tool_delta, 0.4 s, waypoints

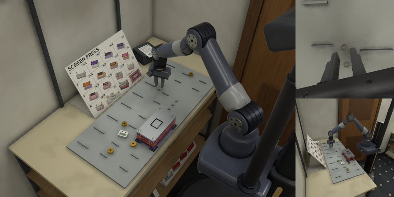R 58 1105 1212, 1 100 0, -93 1 37, 24. Base. Camera 1153, 0 71 71, 100 1 0

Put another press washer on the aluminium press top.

R503500526500500500500 B500500500
